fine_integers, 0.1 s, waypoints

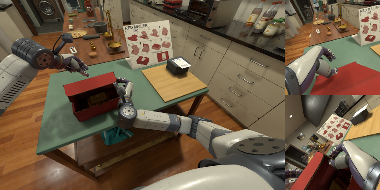R 594 -96 913, 92 39 -7, 39 -92 0, 0, tips 15 39 124, 23 53 125, 6 54 124, -10 43 56, -22 42 51. L 666 31 963, 5 -47 -88, -100 -6 -3, 31, tips 15 -24 125, 24 -70 125, 6 -70 125, -10 -40 66, -22 -39 59. Base. Camera 123 -33 1289, 63 -28 -72, -40 -91 0
59427,-9627,91255,-20697,-4224,-19380,0,1502,3864,12378,2292,5341,12526,604,5352,12424,-1044,4257,5567,-2200,4180,5075,66555,3067,96305,20126,-19199,5335,3090,1531,-2414,12472,2401,-6997,12547,629,-7010,12504,-973,-4015,6574,-2154,-3936,5900,0,0,0

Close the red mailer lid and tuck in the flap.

59515,-9459,91197,-20715,-4298,-19318,0,1484,4812,12096,2185,4809,12335,588,4788,12207,-972,4209,5601,-2159,4176,5076,65906,1915,93106,20126,-19199,5334,3108,1450,-2420,12378,2404,-6995,12549,630,-7059,12515,-976,-4029,6500,-2178,-3952,5843,3,42,2
